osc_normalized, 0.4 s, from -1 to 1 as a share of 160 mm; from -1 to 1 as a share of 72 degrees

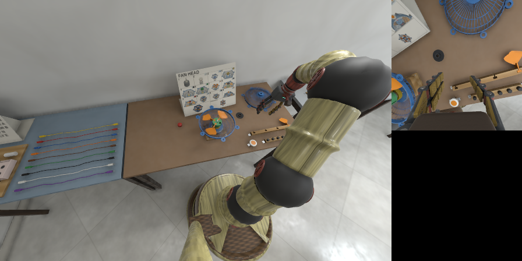R 502 -334 147, 6 17 -98, -26 -95 -18, 71. Base. Camera 43 178 792, 51 -8 -86, -15 -99 0

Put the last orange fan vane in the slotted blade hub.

[-0.038, -0.686, -0.211, -0.003, 0.012, -0.126, -0.08, 0.000, 0.000, 0.000]
